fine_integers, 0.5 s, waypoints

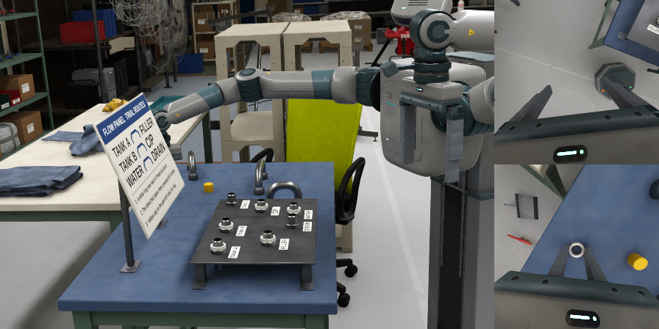R 691 -559 14, 0 0 -100, -100 0 0, 37. L 422 529 350, 0 0 -100, 0 -100 0, 128. Base. Camera 1170 1549 725, -33 -90 -28, -93 36 -5
69075,-55940,1398,22203,-22202,-43,3657,42206,52949,35001,31406,15,-21,12800,0,0,0

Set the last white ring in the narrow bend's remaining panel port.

68922,-55382,3994,22291,-22093,-69,3054,42210,52956,34995,31408,16,-7,12800,0,-2,3
